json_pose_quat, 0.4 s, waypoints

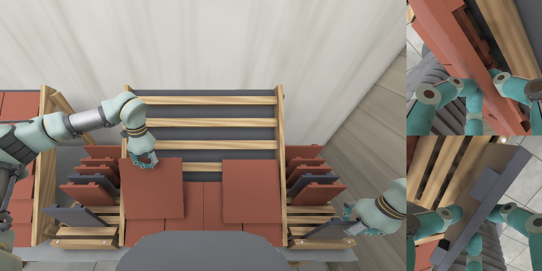R 271 -521 963, -1 0 -100, -100 0 1, 29, tips 0 -22 146, 19 11 146, -20 11 146. L 447 211 1079, -12 -1 -99, 99 0 -12, 7, tips 0 21 148, 2 -4 144, -7 -4 142. Base. Head 0 42. Camera 109 -1 1540, 74 0 -67, 0 -100 0
{"right": {"position": [0.271, -0.521, 0.963], "rotation": [0.001, 0.708, -0.706, -0.004], "gripper": 0.029, "thumb": [0.000, -0.022, 0.146], "index": [0.019, 0.011, 0.146], "middle": [-0.020, 0.011, 0.146]}, "left": {"position": [0.447, 0.211, 1.079], "rotation": [0.038, -0.707, -0.704, 0.048], "gripper": 0.007, "thumb": [0.000, 0.021, 0.148], "index": [0.002, -0.004, 0.144], "middle": [-0.007, -0.004, 0.142]}, "base": [0.000, 0.000, 0.000], "head": [0.002, 0.734]}

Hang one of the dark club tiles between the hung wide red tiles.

{"right": {"rotation": [0.001, 0.708, -0.706, -0.003], "thumb": [0.000, -0.023, 0.146], "index": [0.020, 0.011, 0.146], "middle": [-0.020, 0.012, 0.146]}, "left": {"position": [0.490, 0.213, 1.049], "rotation": [-0.002, -0.709, -0.705, 0.008], "gripper": 0.023, "thumb": [0.000, -0.008, 0.130], "index": [-0.025, 0.014, 0.116], "middle": [0.019, 0.010, 0.121]}, "head": [0.003, 0.734]}
